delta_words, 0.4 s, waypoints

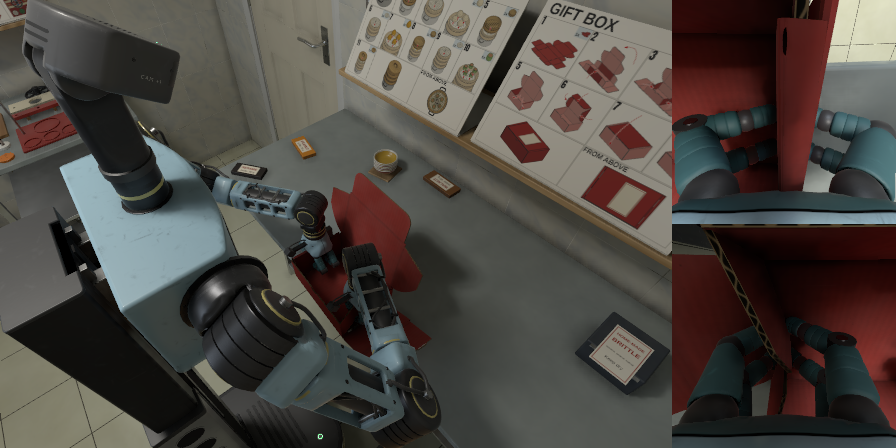R 11 886 485, 0 100 0, -57 0 82, 0, tips 18 -5 130, 19 8 130, -19 5 129, -19 -8 130. L -100 896 648, 0 100 -2, -57 2 82, 9, tips 19 14 106, 19 -11 105, -19 -12 105, -19 14 106. Base. Camera 1703, -5 75 66, 100 6 0

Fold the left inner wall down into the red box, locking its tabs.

R left 2 up 1 tipaway 0 open 1t501520488i500469480m500471480r500531480 L up 2 tipnear 4 tipright 3 close 9t500495495i500506495m500505497r500490493 B500500500
